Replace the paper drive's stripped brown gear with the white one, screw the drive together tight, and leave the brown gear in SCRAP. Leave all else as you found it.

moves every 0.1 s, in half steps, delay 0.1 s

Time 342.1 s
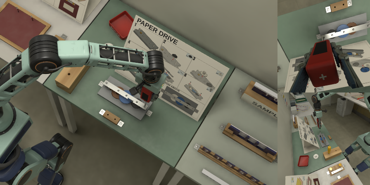C568 R531888399502600501415501553041e448790389

R500514500
hold
R500514502
hold
R500514500
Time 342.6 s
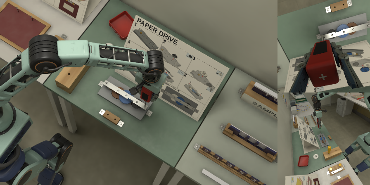C568 R531888400502600501415501553041e448789389

R500514500
hold
R500514500
hold
hold
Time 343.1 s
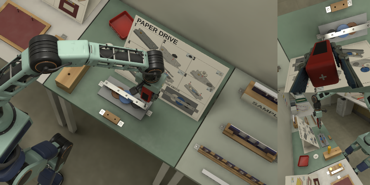C568 R531888400502600501415501553042e448789389

hold
hold
hold
hold
R500514500
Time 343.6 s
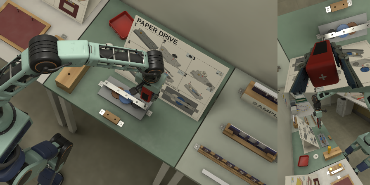C568 R531888400502600501415501553041e448789389

hold
hold
hold
hold
hold
